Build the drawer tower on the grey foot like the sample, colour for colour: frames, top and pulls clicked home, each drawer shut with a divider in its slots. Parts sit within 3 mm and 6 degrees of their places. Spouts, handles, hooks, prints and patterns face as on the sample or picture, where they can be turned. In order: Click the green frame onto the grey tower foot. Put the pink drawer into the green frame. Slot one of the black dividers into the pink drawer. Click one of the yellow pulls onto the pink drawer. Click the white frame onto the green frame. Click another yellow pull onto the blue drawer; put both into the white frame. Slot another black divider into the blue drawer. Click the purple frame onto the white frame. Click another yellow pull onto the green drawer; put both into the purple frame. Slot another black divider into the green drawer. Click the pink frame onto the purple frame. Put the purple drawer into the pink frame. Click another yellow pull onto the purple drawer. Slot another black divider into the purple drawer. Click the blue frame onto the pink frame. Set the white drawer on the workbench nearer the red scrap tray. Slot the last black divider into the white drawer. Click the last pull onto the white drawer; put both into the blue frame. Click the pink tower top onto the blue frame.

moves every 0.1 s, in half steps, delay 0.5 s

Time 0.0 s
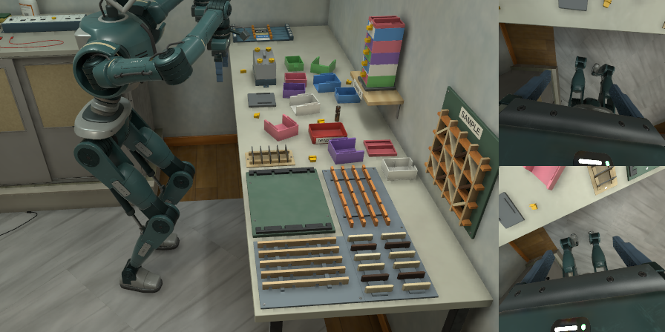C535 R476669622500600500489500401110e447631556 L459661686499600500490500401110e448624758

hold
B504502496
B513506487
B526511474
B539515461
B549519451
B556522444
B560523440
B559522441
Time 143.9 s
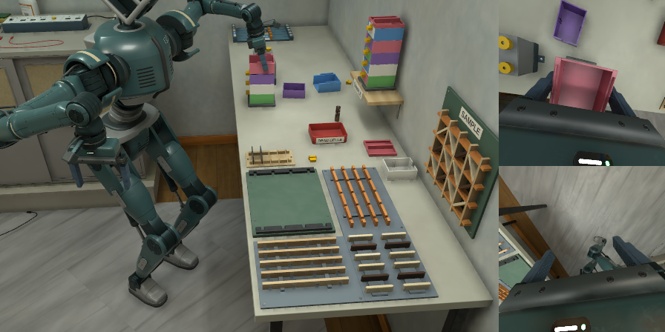C535 R406679482500600500400500509110e341650507 L515695701525597501502501400091e447648751

L503530499
hold
hold
L500518500
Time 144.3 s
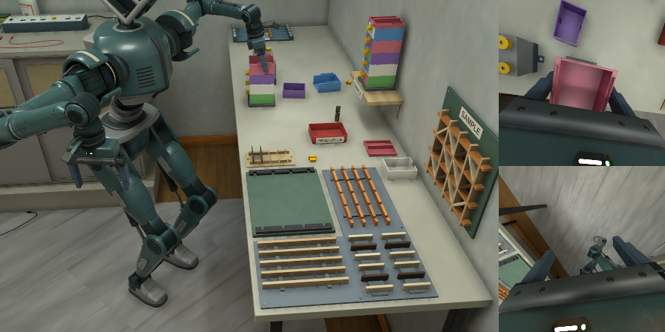C535 R406679482500600500400500509110e341650507 L515696701525597502502501400091e447649751

L498506499
L498500499
L498498499
L498496499
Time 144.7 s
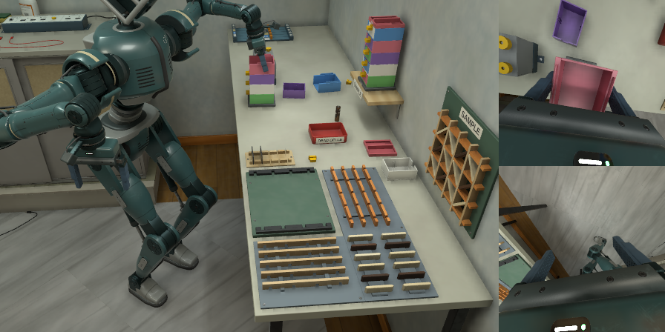C535 R406679482500600500400500509110e341650507 L515696701525597502502501400091e447649751

hold
hold
hold
L498500499
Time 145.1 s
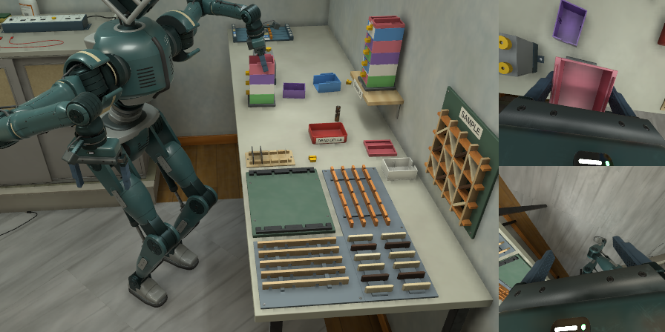C535 R406679483500600500400499509110e341650507 L515696701525597501502501400091e447649751

L498502499
L498504499
L498506499501500503512
hold
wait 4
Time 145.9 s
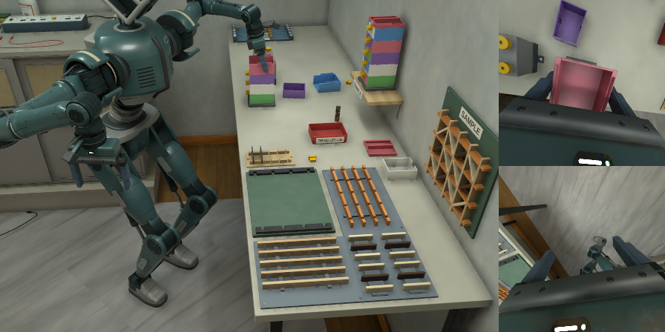C535 R406679483500600500400500509110e341650507 L515696701525597501502501400091e447649751

L500482500
L500460500
L503426504499494502500
L508406511499484506500
L516414525497464514500
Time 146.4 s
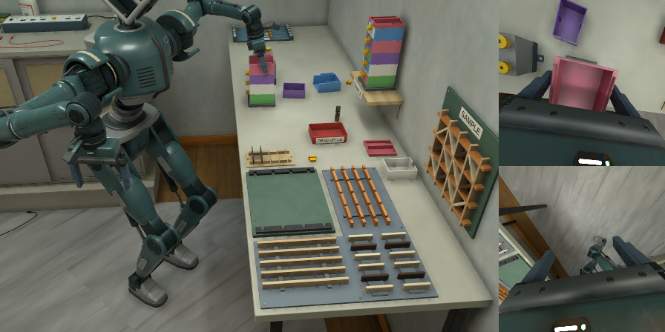C535 R406679482500600500400500509110e341650507 L515697701524597502502501400103e447649751

L524444535495444522460
L530484541492432528460e551484484
L533518540488428527460e536484487
L534542538484428526460
